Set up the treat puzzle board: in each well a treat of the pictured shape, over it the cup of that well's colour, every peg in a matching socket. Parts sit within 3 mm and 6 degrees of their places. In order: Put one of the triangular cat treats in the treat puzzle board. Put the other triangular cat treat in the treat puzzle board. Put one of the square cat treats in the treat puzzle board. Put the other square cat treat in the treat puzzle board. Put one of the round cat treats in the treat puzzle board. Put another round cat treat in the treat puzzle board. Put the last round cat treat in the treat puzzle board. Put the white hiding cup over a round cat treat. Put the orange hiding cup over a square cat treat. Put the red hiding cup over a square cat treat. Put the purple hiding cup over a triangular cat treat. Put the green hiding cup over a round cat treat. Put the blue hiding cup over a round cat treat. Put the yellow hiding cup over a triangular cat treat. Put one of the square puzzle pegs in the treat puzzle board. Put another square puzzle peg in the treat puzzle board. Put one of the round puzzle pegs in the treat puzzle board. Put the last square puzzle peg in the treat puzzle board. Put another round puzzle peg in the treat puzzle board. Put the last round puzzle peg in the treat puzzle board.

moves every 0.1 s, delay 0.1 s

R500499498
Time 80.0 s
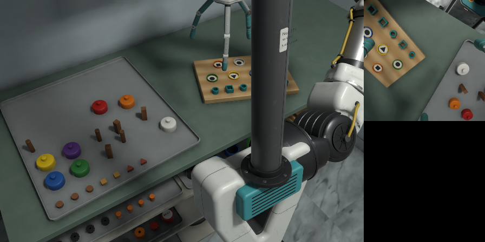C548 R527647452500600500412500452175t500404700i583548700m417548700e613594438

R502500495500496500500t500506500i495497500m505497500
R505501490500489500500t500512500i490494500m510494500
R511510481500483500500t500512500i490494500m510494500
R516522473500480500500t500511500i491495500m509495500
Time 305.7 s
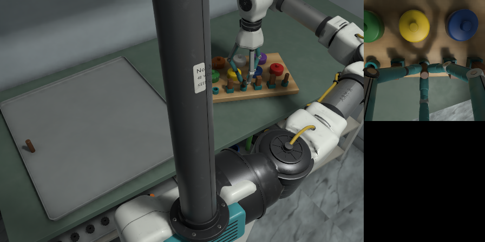C548 R552694469504600497592495462011t500489699i510506699m489506699e610631407

Rt500498500i502501500m498501500
Rt500497500i502501500m498501500
Rt500495500i504502500m497502500
hold
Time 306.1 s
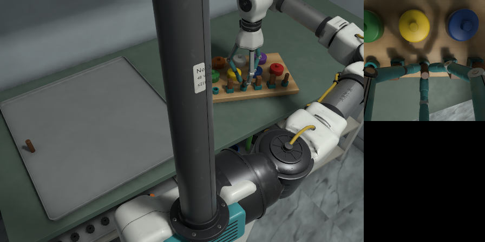C548 R552695469504600497592495462016t500485700i512507700m487507700e610631407

hold
R499492499m499501500
R498483499t500498500i502501500m498501500
R492471496
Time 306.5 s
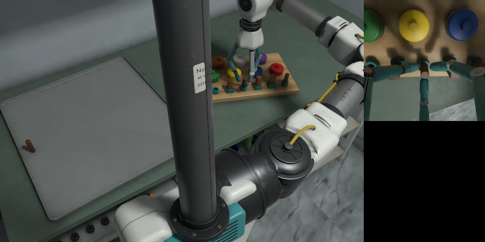C548 R552693470504600497592496462023t500482700i515509700m484509699e610631407

R482464492m499501500
R464468485
R448477479500500500500
R437488475
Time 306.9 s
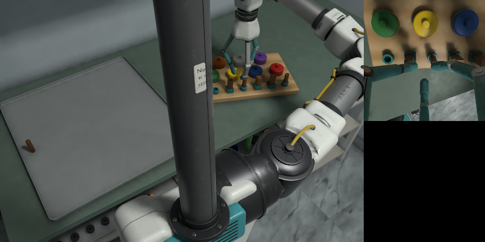C548 R545684467503600497592496462026t500480700i517510700m483510700e608629409

R432494473e471493523
R431497472500500501500
R430498472
R430499472
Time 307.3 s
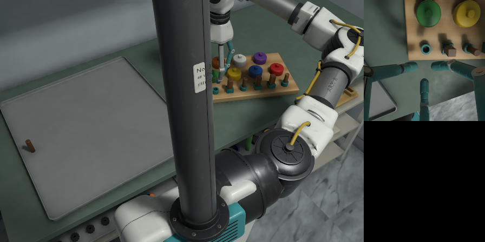C548 R524682459503600497592496462026t500480700i517510700m483510700e598627417

R430499472
R430499472e453494524
R431498471501500501500
R431499472
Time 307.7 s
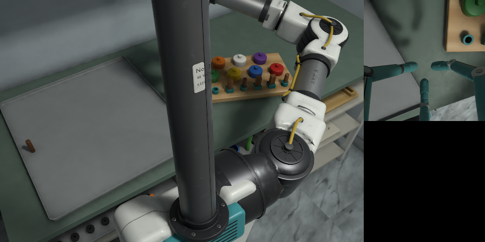C548 R499682450503600497592496462026t500480700i517510700m483510700e580624427

R430498472
R430499472
R430499472e440496514
R430499471e441493510
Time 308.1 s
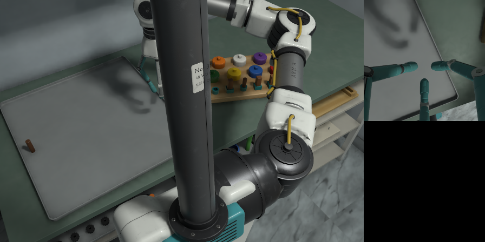C548 R479682443503600498592497462026t500480700i517510700m483510700e566623432

R430499472e438494507
R430499472501500501500
R431499472
R430499472
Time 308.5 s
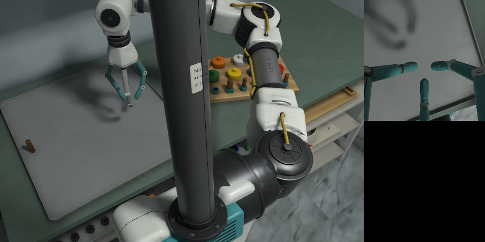C548 R454682433503600498592497462026t500480700i517510700m483510700e540621435

R430499472
R430499472501500502500
R430499472
R431499472
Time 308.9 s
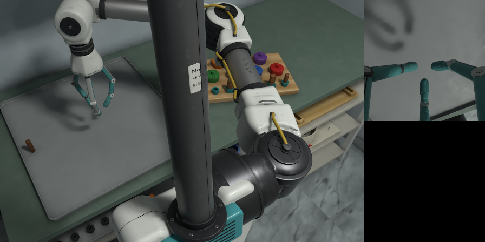C548 R431682425502600499592498462026t500480700i517510700m483510700e518620432

R431499472
R431501472
R431502472501500501500
R431506472
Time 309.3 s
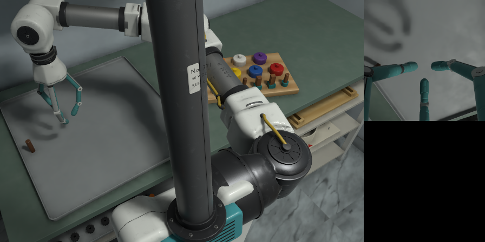C548 R409683417502600499592498462026t500480700i517510700m483510700e496620423

R434509473
R442513476
R453516480
R468517486501500502500
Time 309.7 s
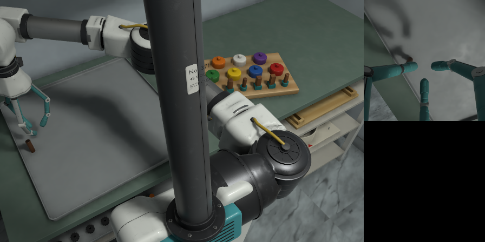C548 R389687410502600499592498462026t500480700i517510700m483510700e477622411

R482515492
R493510496
hold
hold
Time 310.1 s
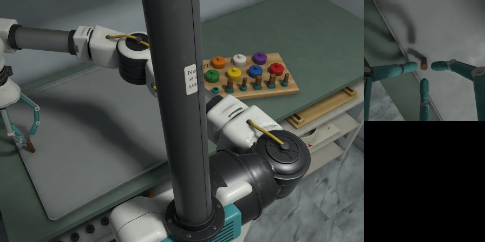C548 R385691408500600499592499462026t500480700i517510700m483510700e474624408

hold
R500499499
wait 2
R500505498
R501512498
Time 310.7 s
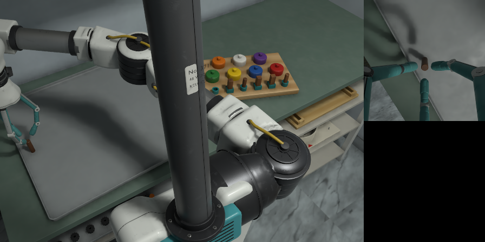C548 R384691408500600500592500462026t500480700i517510700m483510700e474624408

R501517498
R501518499
R500515499
R500511499t500503500i497498500m502499500
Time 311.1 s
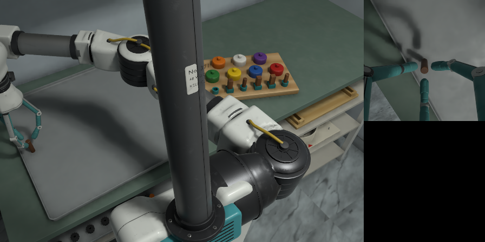C548 R385695408500600499592500462026t500480700i517510700m483510700e474626408

R500507499t500505500i495497500m504497500
R500504499t500505500
Rt500505500i495497500m504497500
Rt500505500i495497500m505498500
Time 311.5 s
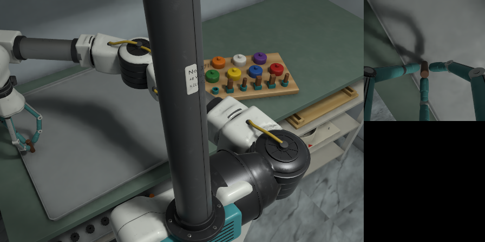C548 R385699408500600499592500462016t500485700i512507700m487507700e474628409

Rt500505500i495497500m505498500
Rt500501500i499499500m501500500
Rt500504498i493496497m506496497
Rt500505498
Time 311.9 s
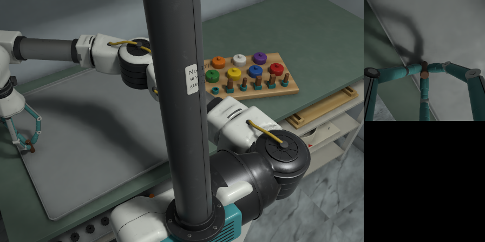C548 R385699408500600500592500462011t500488700i510506700m489506700e474628409

Rt500506498i492495497m508495497
Ri493496497
R501499499
hold
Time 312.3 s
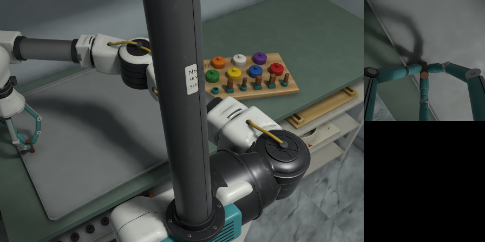C548 R384699408500600500592500462010t500489699i509505700m489506699e474628409

Rm507496498
hold
R501499498
hold
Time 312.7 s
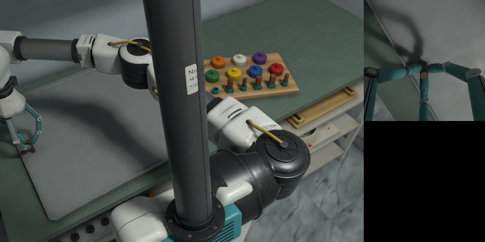C548 R385699408500600500592500462010t500489699i509505700m489506700e474628409

hold
hold
R501493499
R503485500
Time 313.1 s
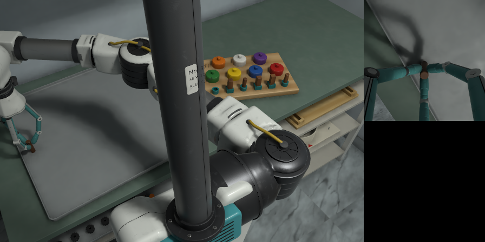C548 R385699408500600500592500462010t500489699i509505700m489506700e475628409

R513474504501500500500
R525466509
R540465515502500500500
R552468520
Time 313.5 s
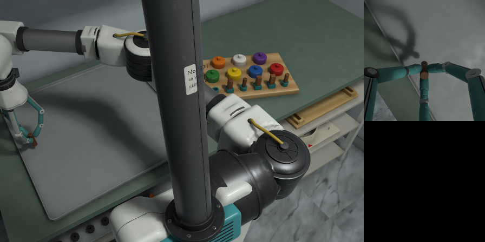C548 R391690410500600501592501462010t500489699i509505700m489506700e481623414

R561476522502500500500
R565482524
R567489525502500499500
R567493525502500499500
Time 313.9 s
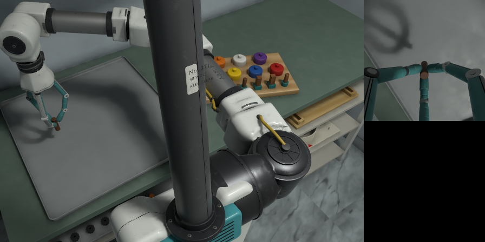C548 R411683418499600503592502462010t500489699i509505700m489506700e500619425

R568497525502500499500e563495523
R568498525502500499500e566499520
R568499525502500499500e566500516
R567499525502500499500e566502512
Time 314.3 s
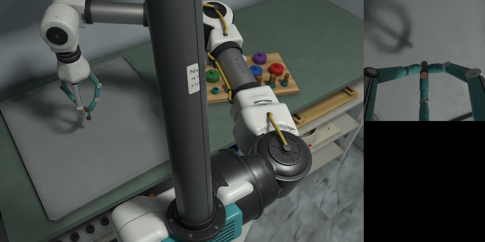C548 R430683426499600506592503462010t500489699i509505700m489506700e517618431

R567499525502500499500
R567499525502500499500
R567499525502500499500
R567499525502500500500
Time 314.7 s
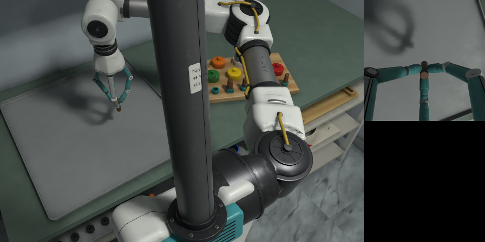C548 R455683436499600508592504462010t500489699i509505700m489506700e544619434

R568498525502500500500
R568498525502500500500
R568499525502500499500
R567499525502500499500e562506483
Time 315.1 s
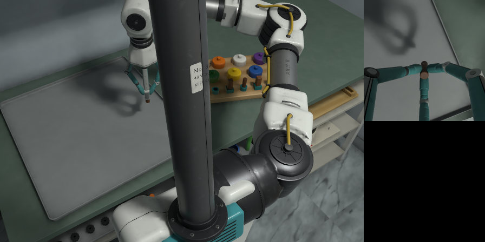C548 R477683444498599511592505462010t500489699i509505700m489506700e566621432

R567499525503500499500e562506479
R567499525e560507476
R567499525503500500500e558509473
R567501525e555509471
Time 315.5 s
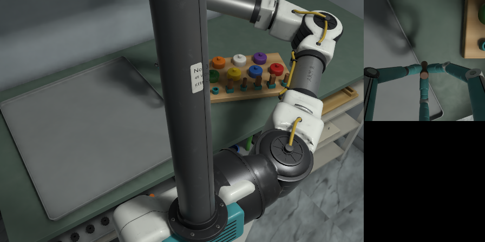C548 R499683453499599513592506463010t500489699i509505700m489506700e585623424

R566504525502501499500
R564506524502500499500
R557508520503500499500
R547511517
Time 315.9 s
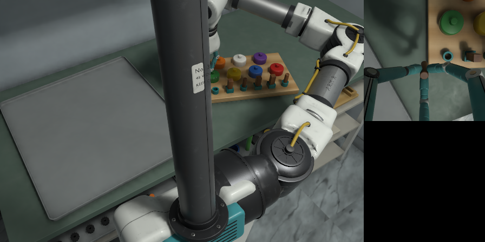C548 R517684460499599515592507462010t500489699i509505700m489506700e597625417

R532512511
R518512506
R508508502501500500500i493497498m508496497
hold
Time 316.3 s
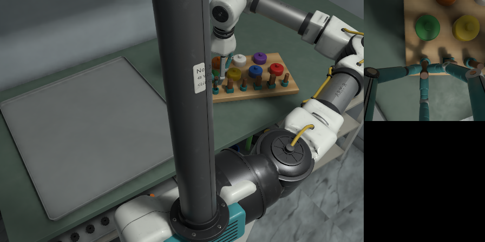C548 R528689465499599517592507463010t500489699i509506700m489506700e606629411

hold
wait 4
R498498499
hold
hold
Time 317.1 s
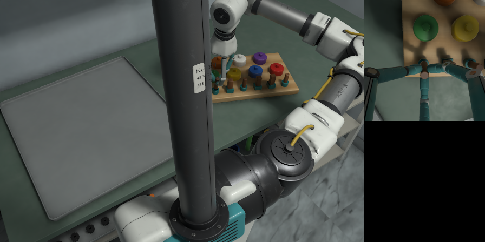C548 R528689465499599517592508463010t500489699i509506700m490506700e606629410

hold
hold
R499502498501501500500
R499504497501501499500
R499505496
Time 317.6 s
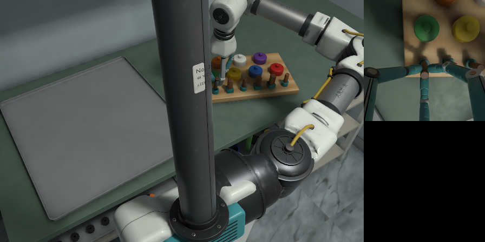C548 R528690465499598518592508462010t500489699i509506700m490506700e606629410

R499503496500500499500
R499502500494500499500
R499502505488500499500
R499504508484500498500
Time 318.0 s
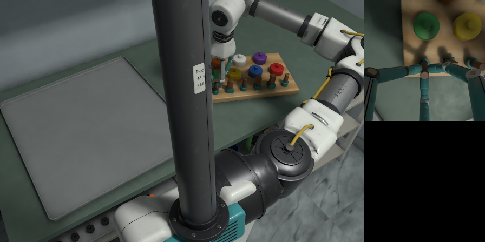C548 R527691464500599513592505462010t500489699i509506700m490506700e604629412

R499506509484500498500
R499506506489500499500
R499505503
hold
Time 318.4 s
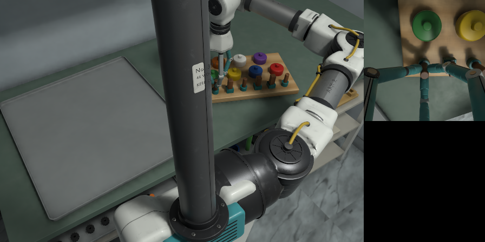C548 R527694466502600498592498461010t500489699i509506700m490506700e599629416

R499501499
hold
hold
hold
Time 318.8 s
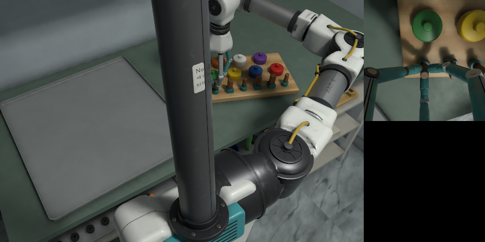C548 R527694466502600498592498461010t500489699i509506700m490506700e599630417

hold
Rt500502500i496498499m504497499
R500499498t500499500i500500501m500500501
Ri501500500m499501500
Rt500498500i501501500m499501500
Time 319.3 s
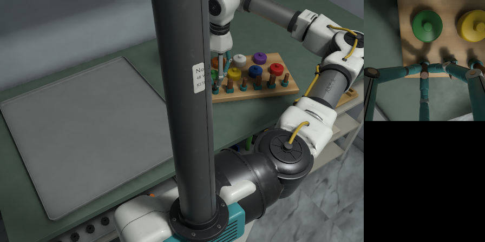C548 R527694466502600498592498461012t500488700i510506701m489506701e599630416

Rt500498500i502501499m498501499
Rt500497500i503502500m498501500
R500499499t500496500i505503500m496502500
Ri504502500
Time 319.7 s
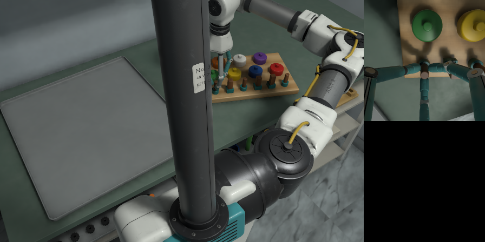C548 R527695466502600498592498461016t500486700i512507700m487507700e599630416

Rt500498500
Rt500499500
R499495499
R499489499
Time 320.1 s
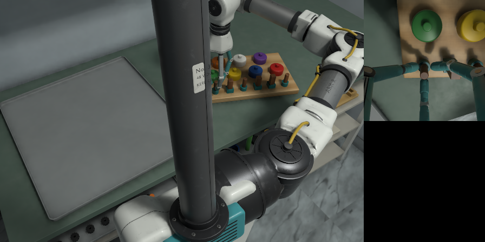C548 R527695466502600498592498461023t500482700i516509700m484509700e599630416

R499477496
R500463490
R502456477t500495500i504502500m496502500e505488495
R504457461t500489500i509505500m491505500
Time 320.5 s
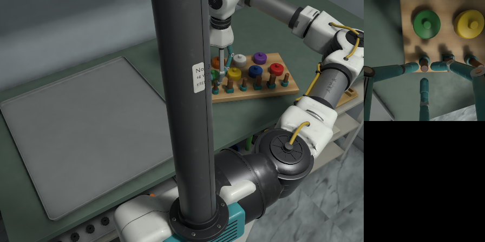C548 R527685464501600498592498461025t500481700i517510700m483509700e599627416

R505464450
R506473448
R505480456
R504487467
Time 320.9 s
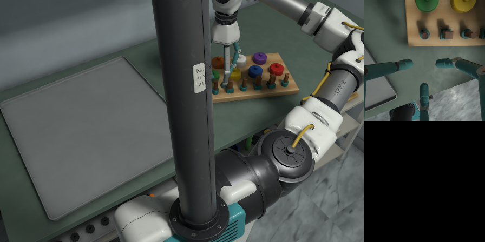C548 R529676449501600499592498461044t500471700i525514700m475514700e605626411

R502492479
hold
hold
R499498497
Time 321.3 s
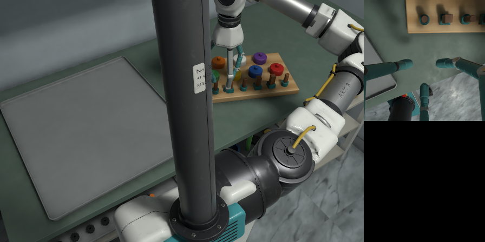C548 R530674444502600498592498461044t500471700i525514700m475514700e606626410

hold
hold
hold
hold
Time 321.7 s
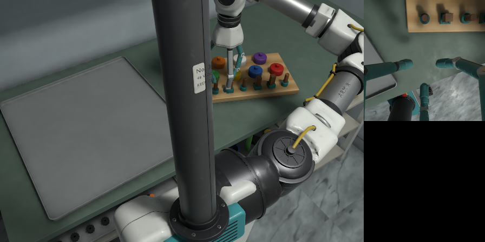C548 R530674444502600498592498461044t500471700i525514700m475514700e606626410

hold
hold
hold
hold
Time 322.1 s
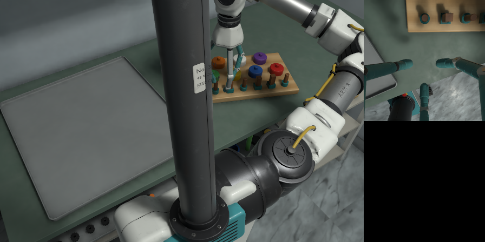C548 R530674444502600498592498461044t500471700i525514700m475514700e606626410

done
